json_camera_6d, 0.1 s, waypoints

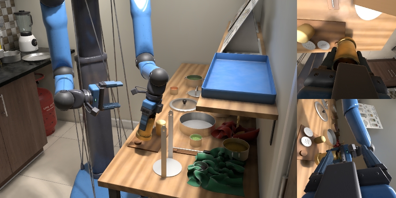R -128 -18 1188, 86 -10 50, 15 -88 -44, 88. L -8 111 1235, -23 89 39, -45 26 -85, 60. Base. Camera 740, -2 -91 -41
{"right": {"position": [-0.128, -0.018, 1.188], "rotation": [-0.490, -0.454, 0.744, 0.151, -0.885, -0.441], "gripper": 0.088}, "left": {"position": [-0.008, 0.111, 1.235], "rotation": [0.863, 0.370, -0.343, -0.451, 0.261, -0.853], "gripper": 0.060}, "base": [0.000, 0.000, 0.000]}

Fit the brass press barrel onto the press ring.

{"right": {"position": [-0.107, -0.026, 1.197], "rotation": [-0.514, -0.482, 0.710, 0.096, -0.855, -0.510], "gripper": 0.088}, "left": {"position": [-0.004, 0.095, 1.241], "rotation": [0.963, 0.264, 0.057, -0.051, 0.382, -0.923], "gripper": 0.049}, "base": [0.000, 0.000, 0.000]}
